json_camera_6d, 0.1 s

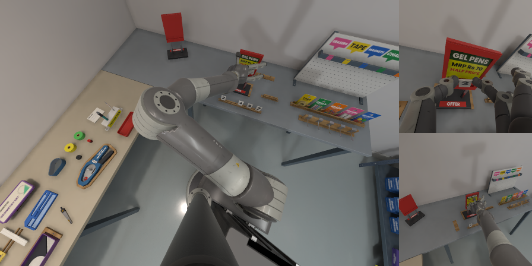R 260 -379 778, 51 -56 65, 86 31 -40, 28, tips 0 -27 176, 30 106 171, 0 25 178, -30 106 171. Base. Camera 816, 0 -36 -93
{"arm": {"position": [0.260, -0.379, 0.778], "rotation": [-0.021, -0.764, -0.645, 0.862, 0.313, -0.398], "gripper": 0.028, "thumb": [0.000, -0.027, 0.176], "index": [0.030, 0.106, 0.171], "middle": [0.000, 0.025, 0.178], "ring": [-0.030, 0.106, 0.171]}, "base": [0.000, 0.000, 0.000]}

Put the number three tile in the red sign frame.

{"arm": {"position": [0.267, -0.397, 0.782], "rotation": [-0.030, -0.757, -0.652, 0.861, 0.312, -0.402], "gripper": 0.013, "thumb": [0.000, -0.023, 0.175], "index": [0.030, 0.106, 0.171], "middle": [0.000, 0.018, 0.176], "ring": [-0.030, 0.107, 0.170]}, "base": [0.000, 0.000, 0.000]}
